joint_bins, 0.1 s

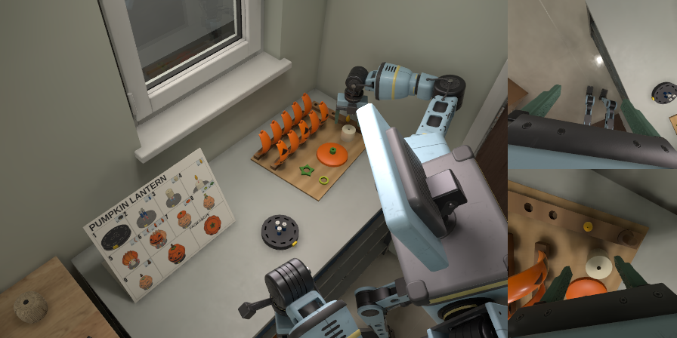R joints 110 130 -91 104 -84 79 -105, 143 -689 82, 0 1 -100, -98 22 0, 78. L joints 152 37 -95 96 -65 100 -119, 494 179 307, 0 0 -100, 0 -100 0, 110. Torso joints 335. Base. Camera 574 527 1262, -3 -64 -77, -100 5 -1

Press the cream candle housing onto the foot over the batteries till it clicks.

128 128 128 128 128 128 128 180 128 128 128 128 128 128 128 255 128 128 128 128
